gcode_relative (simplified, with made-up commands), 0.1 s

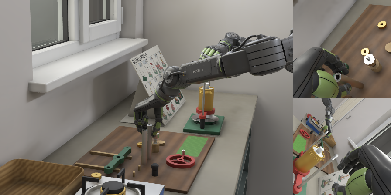R 549 -78 207, 11 58 -81, -15 81 56, 30, tips 15 25 124, 21 69 126, 4 69 125, -12 70 122, -28 72 109. L 443 497 103, 1 0 -100, -100 0 -1, 18, tips 15 -30 124, 23 -62 126, 6 -63 126, -10 -40 66, -21 -39 59. Base. Camera -394 1657 588, 57 -78 -25, -80 -60 2

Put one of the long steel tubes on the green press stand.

T1 G91 G1 X0.0 Y0.0 Z0.0 A0.0 B0.0 C0.0 S30.2
T2 G91 G1 X0.0 Y0.0 Z0.0 A0.0 B0.0 C0.0 S9.4
T2 M100 (thumb) 0.0 -1.2 0.0
T2 M100 (index) 0.0 2.2 0.0
T2 M100 (middle) 0.0 1.7 0.0
